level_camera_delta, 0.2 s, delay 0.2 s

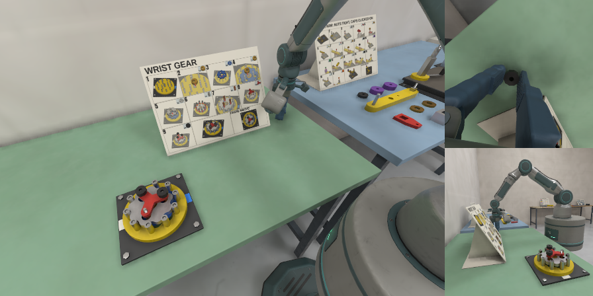R 224 486 698, 0 100 0, -40 0 -92, 27. Camera 499, -2 69 72, 100 4 0

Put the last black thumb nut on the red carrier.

R504485496500499501491
